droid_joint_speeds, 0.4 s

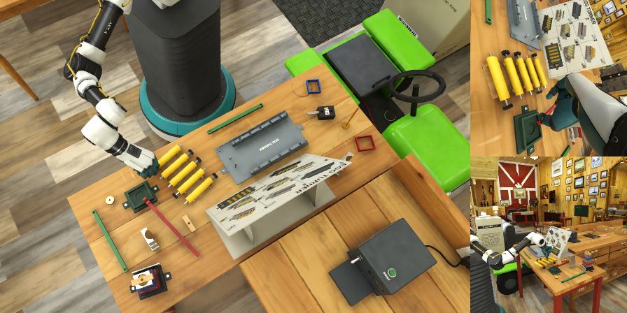R joints 34 63 87 77 -76 -44, 530 -540 116, 23 -18 -96, 79 61 7, 19, tips 15 23 124, 15 71 126, 7 43 74, -10 40 66, -21 39 60. Torso joints 272. Base. Camera 996 -631 1315, -24 26 -93, 68 73 3

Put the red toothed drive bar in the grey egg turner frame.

[0.61, -0.68, -0.64, -1.41, -0.19, 0.55, 0.79, 0.000, 0.000, 0.000, 0.000, 0.000, 0.000, 0.000, 0.000, 0.000, 0.000, 0.000, 0.000, 0.000, 0.000, 0.000, 0.000, 0.000, 0.000, 0.000]
